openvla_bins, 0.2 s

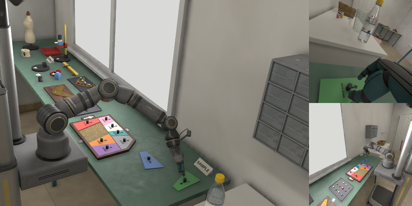R 127 302 1512, 27 87 42, -1 44 -90, 19, tips 13 18 105, 13 61 105, 5 37 62. Base. Camera 1739, 9 -89 -44

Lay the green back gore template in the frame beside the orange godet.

129 136 130 128 130 130 61 128 128 128 128 128 128 128 128 128 128 128 128
